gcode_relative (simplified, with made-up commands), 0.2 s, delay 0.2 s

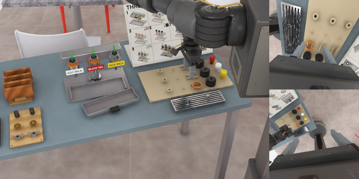R 457 -7 448, 0 0 -100, 0 -100 0, 110. L 425 259 93, 0 0 -100, 97 25 0, 59. Base. Camera -840 465 1131, 74 2 -67, 0 -100 -3

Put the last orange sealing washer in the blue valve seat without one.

T2 G91 G1 X-0.4 Y-8.3 Z-18.1 A0.0 B0.0 C0.0 S59.1
